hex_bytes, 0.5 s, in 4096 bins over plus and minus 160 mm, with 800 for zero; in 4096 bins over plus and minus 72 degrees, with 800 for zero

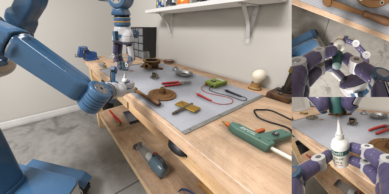R -91 226 598, 22 20 95, 97 0 -23, 21, tips 0 -19 145, 12 19 146, -12 20 146. L -86 147 599, -1 100 5, 75 4 -66, 6, tips 0 10 145, 12 -12 146, -12 -13 146. Camera 305, 0 43 90, 100 0 0

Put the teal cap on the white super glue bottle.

800800800800800800F2680080080080080080080080080080380B8C37F38087FCFFF800800800800800800800800800
